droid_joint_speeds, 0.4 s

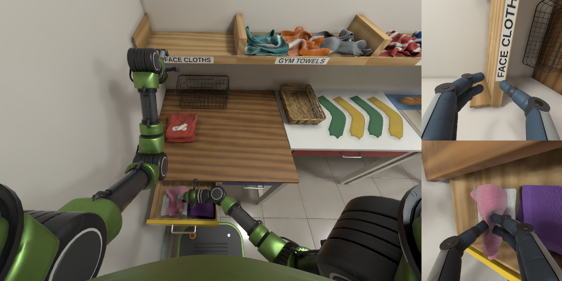R joints -43 -14 92 79 -43 82, 302 146 761, 12 55 -83, 6 -84 -55, 3, tips 0 -14 145, 12 6 147, -12 6 147. L joints -2 36 106 0 -105 1, 776 200 1238, 98 -2 -22, -22 0 -98, 26, tips 0 22 146, 12 -21 147, -12 -21 146. Torso joints 647. Base. Head 0 57. Camera 103 0 1639, 54 0 -84, 0 -100 0

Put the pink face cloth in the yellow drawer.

[0.12, -0.02, -0.12, 0.23, -0.11, -0.28, 1.00, 0.000, 0.000, 0.000, 0.000, 0.000, 0.000, 0.000, 0.000, 0.000, 0.00, 0.00, 0.00, 0.00, 0.00, 0.00, 0.79, 0.000, 0.000, 0.000, 0.000, 0.000, 0.000, 0.000, 0.000, 0.000, 0.000, 0.000, 0.000, 0.000, 0.00, 0.00]
